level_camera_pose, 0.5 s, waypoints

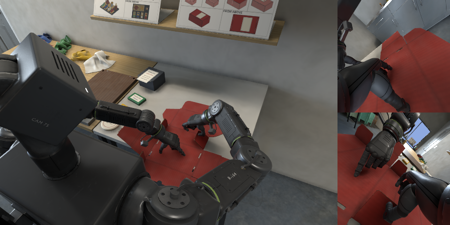R 49 774 676, -8 100 5, -90 -9 43, 29, tips 14 10 91, 13 67 92, 5 37 63, -8 34 56, -18 33 50. L -48 807 598, 0 100 0, -98 0 19, 63, tips 13 12 102, 13 -90 103, 5 -36 62, -8 -34 56, -18 -33 50. Base. Camera 817, -5 69 73, 100 8 0
R512693419492600505410491543029t500500500i500500500m500500500r500500500l500500500 L488702399500600500402500519063t500500500i500500500m500500500r500500500l500500500 B500500500

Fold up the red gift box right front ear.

R525683401485599507412484544028t500501500 L488705399501600500402501519048t498494501i500502501m499500500
